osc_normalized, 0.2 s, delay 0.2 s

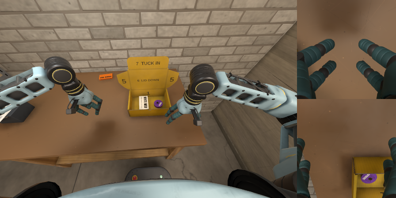R 338 -167 1005, -1 0 -100, 0 100 0, 112, tips 19 -66 131, 19 66 131, -19 66 131, -19 -66 131. L 400 252 1006, 0 0 -100, 0 100 0, 32, tips 19 24 131, 19 -24 131, -19 -24 131, -19 23 131. Base. Head -3 51. Camera 129 -4 1409, 63 -3 -78, -5 -100 0

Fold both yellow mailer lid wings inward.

[0.001, 0.001, 0.141, -0.001, 0.002, 0.153, -0.79, 0.000, 0.075, 0.000, 0.000, -0.075, 0.000, 0.000, -0.075, 0.000, 0.000, 0.073, -0.001, 0.072, -0.031, 0.022, -0.074, -0.078, -0.139, 0.43, 0.000, 0.000, 0.000, 0.000, 0.000, 0.000, 0.000, 0.000, 0.000, 0.000, 0.000, 0.000, 0.000, 0.000, 0.000, 0.000, 0.000]
